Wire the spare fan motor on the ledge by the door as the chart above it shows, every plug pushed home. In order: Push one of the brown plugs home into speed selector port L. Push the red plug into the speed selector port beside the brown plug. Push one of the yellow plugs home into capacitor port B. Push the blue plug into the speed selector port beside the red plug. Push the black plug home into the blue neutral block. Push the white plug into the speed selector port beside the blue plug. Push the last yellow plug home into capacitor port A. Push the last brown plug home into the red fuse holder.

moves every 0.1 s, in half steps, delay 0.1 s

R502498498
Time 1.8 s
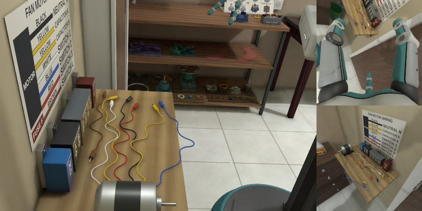C533 R565568547433548443442515580158t500410647i585472647m553573647r447573647l415472647e628458524

B503501505
B512505516
B523509531
B532513545
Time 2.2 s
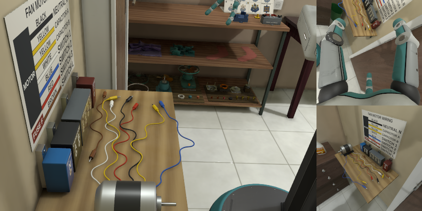C533 R561567544435547441439514578158t500410647i585472647m553573647r447573647l415472647e624458523

B539517555
B543519560
B543519561
B539518558
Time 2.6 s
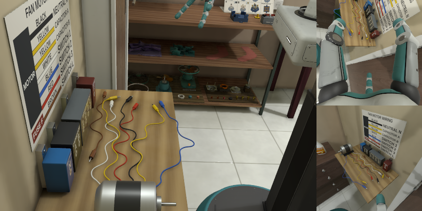C533 R529568524446548431427515567158t500410647i585472647m553573647r447573647l415472647e598458515

B534515550
B526511538
B515506523
hold
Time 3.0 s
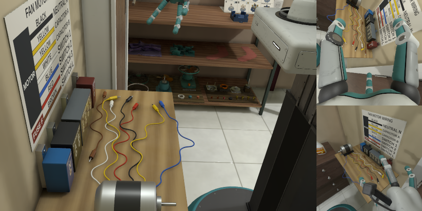C533 R507568504456548424418515556158t500410647i585472647m553573647r447573647l415472647e575458504

hold
hold
hold
hold
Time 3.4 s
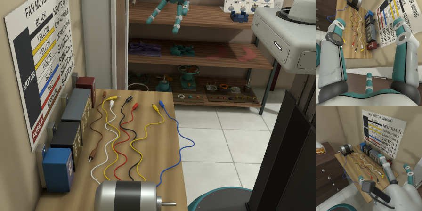C533 R508567504456548424418515556158t500410647i585472647m553573647r447573647l415472647e574457502

hold
hold
hold
Rt500496498i504499498m499499499r501499499l501500499
Rt500482490i511497495m497495502r504495502l506502502
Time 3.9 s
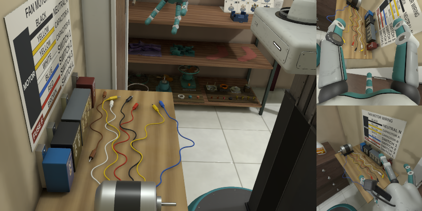C533 R507568504457548424418515556158t500410647i585472647m553573647r447573647l415472647e574458503

Rt500480488i513496493m492488504r508488504l513505504
Rt500481487i512496493m492488504r508488504l513505504
Rt500485488i509497494m491488504r508488504l514504504
Ri509497494m491488503r509488503l514504503
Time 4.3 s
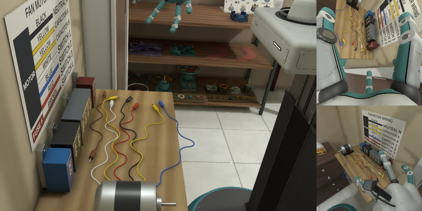C533 R507568504457548424418515556158t500391635i597469641m547564650r454564650l425476650e574458503

Ri508497493m491488502r509488502l514504502
Ri507498494m491488501r509488501l514505501
Ri506498494m491488500r509488500l514505500
Ri505498496m491488500r509488500l514505500
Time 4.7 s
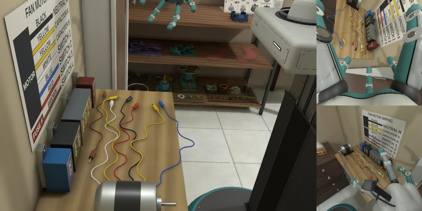C533 R507568504457548424418515556146t500381627i606466634m537550652r463550652l440481652e574458503

Ri504499497m491488499r509488499l514504499
Rm492489499r508489499l514504499
Rm492489498r508489498l513504498
Rm492489498r508489497l512504498
